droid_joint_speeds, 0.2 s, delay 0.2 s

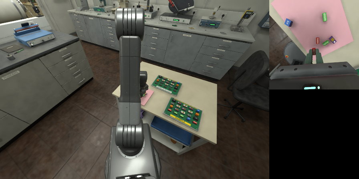R joints 7 42 110 0 27 -32, 425 -109 63, 0 0 -100, 42 -91 0, 11. Torso joints 408. Base. Camera -91 -7 737, 66 -6 -75, -9 -100 0

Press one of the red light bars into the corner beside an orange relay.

[0.32, 0.23, -0.65, 0.03, 0.39, -0.76, 1.00, 0.000, 0.000, 0.000, 0.00]
